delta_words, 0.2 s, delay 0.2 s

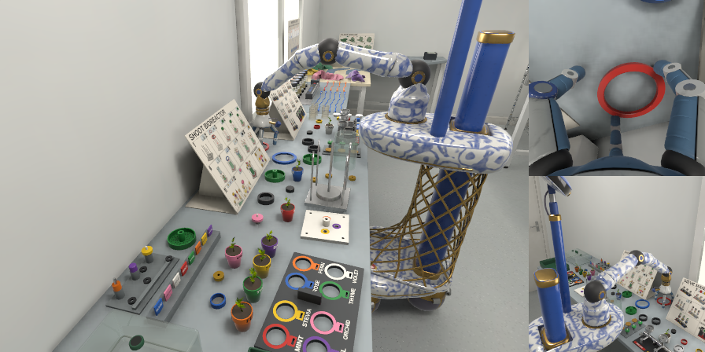R -20 580 1377, -1 100 -1, -93 -1 -36, 111, tips 0 -58 147, 59 30 148, -59 31 148. Base. Camera 602, -1 48 88, 100 2 0

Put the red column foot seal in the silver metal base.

R right 3 up 89 near 5 tipaway 0 close 16t500501500i489498501m511497501 B500500500
